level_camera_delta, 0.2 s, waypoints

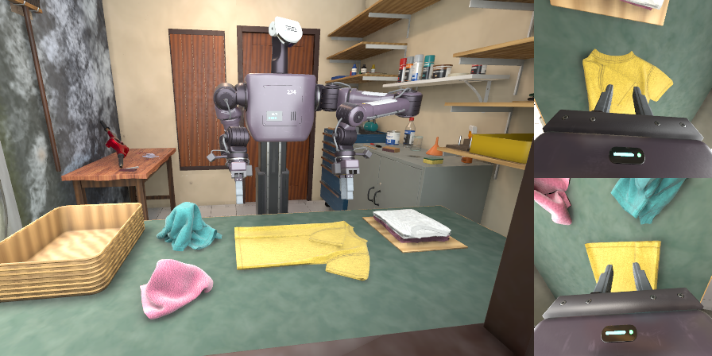R -89 308 841, 5 95 -29, -13 30 95, 35. L 278 309 891, 4 96 -29, 13 -29 -95, 36. Base. Camera 453, 0 27 96, 100 0 0

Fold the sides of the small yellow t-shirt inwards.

R510494464510500502503 L492494462506500500503 B499500500
